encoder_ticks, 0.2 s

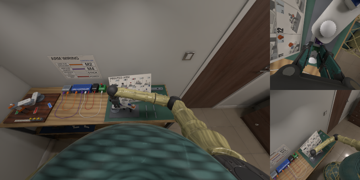R joints 52 10 99 104 53 101 172, 526 201 108, 1 -1 -100, -99 -12 -1, 23. Torso joints 843. Head 4 52. Camera 124 4 884, 61 4 -79, 7 -100 0
2638,2156,3178,3237,2652,3194,4000,23,843,2091,2645

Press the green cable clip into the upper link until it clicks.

2637,2157,3177,3237,2652,3192,4000,0,842,2093,2645
